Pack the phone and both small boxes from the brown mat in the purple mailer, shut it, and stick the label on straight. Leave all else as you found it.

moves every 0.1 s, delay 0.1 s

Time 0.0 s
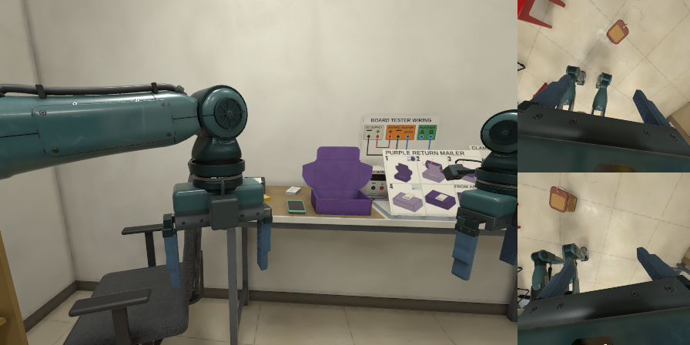C512 R590560336500600500595500532110e617517267 L483554325499600500595500532110e426510278 E482512

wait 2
R500501499
R501502498500501501500
R501504497500503502500
R501506495499503503500
R500507494499503504500e507513497
R499509494499504505500e508516497
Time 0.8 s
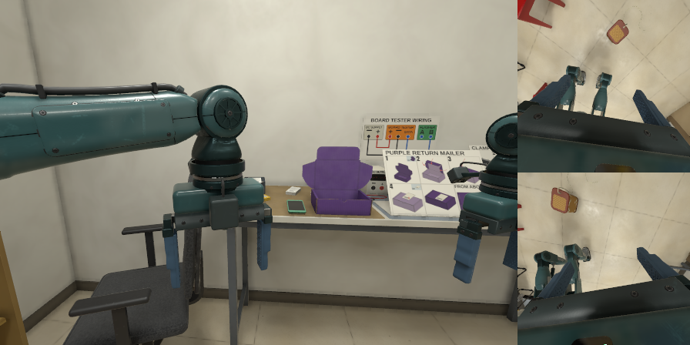C512 R591561335498600500596502529110e618519266 L483554325499600500595500532110e426510278 E482512

R498510493499505505500e508517496
R496512492498505506500e508519497
R493512492498504506500e508521498
R490513493498504507500e507522500
R487514494497503507500e507524502
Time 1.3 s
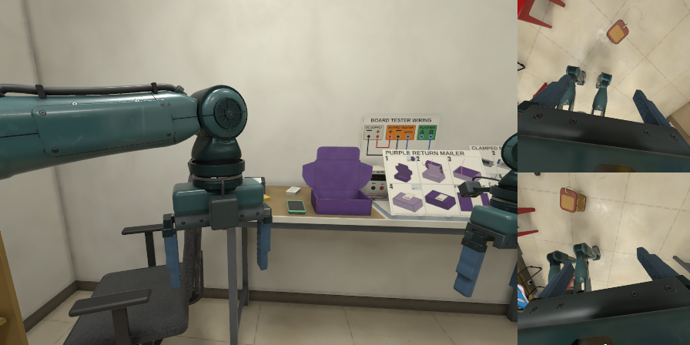C512 R589567331488599498597513521110e622529264 L483554325500600500595500532110e426510278 E482512

R484514494497502507500e505524506
R480513494497502506500e504525508
R477511495497501506500e502524511
R474509496497499505500e501524514
R472508496497498504500e500523516
